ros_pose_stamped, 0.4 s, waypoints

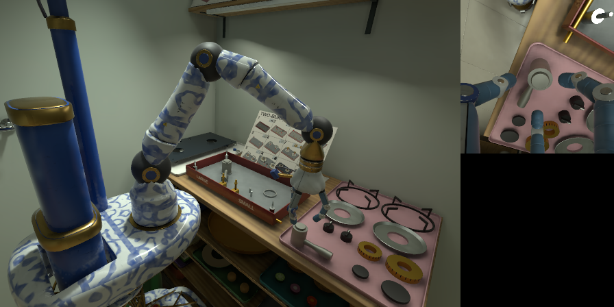R 327 -360 114, 0 -1 -100, 100 -6 0, 62, tips 0 -39 146, 34 19 146, -34 20 146. Base. Camera -228 -590 527, 67 64 -38, 70 -71 4
pose: {position: {x: 0.3271, y: -0.3601, z: 0.1139}, orientation: {x: 0.728, y: 0.686, z: -0.004, w: 0.004}}
gripper: {position: 0.0618}
thumb: {thumb_x: 0.0000, thumb_y: -0.0386, thumb_z: 0.1461}
index: {index_x: 0.0337, index_y: 0.0193, index_z: 0.1464}
middle: {middle_x: -0.0339, middle_y: 0.0197, middle_z: 0.1462}
base: {forward: 0.0000, left: 0.0000, turn_left: 0.000}

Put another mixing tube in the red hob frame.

pose: {position: {x: 0.3342, y: -0.3627, z: 0.0490}, orientation: {x: 0.728, y: 0.686, z: -0.004, w: 0.004}}
gripper: {position: 0.0621}
thumb: {thumb_x: 0.0000, thumb_y: -0.0378, thumb_z: 0.1461}
index: {index_x: 0.0339, index_y: 0.0195, index_z: 0.1463}
middle: {middle_x: -0.0341, middle_y: 0.0198, middle_z: 0.1462}
